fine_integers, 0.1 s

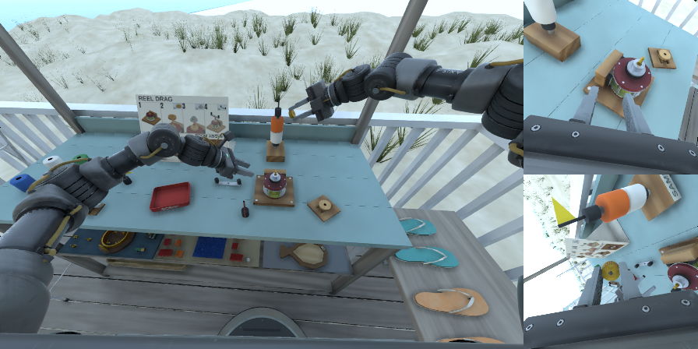R 724 -107 281, 31 75 -58, -35 -47 -81, 26. L 594 58 125, 28 -72 -64, -94 -35 -1, 39. Base. Camera 131 2 576, 70 1 -72, 2 -100 0
72441,-10659,28145,-21116,5781,-1440,2627,59363,5787,12457,20341,-14135,9691,3898,0,0,0

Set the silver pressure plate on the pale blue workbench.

72436,-10704,28153,-21109,5783,-1446,1383,58180,2238,14103,21344,-12452,10756,4298,-4,1,6
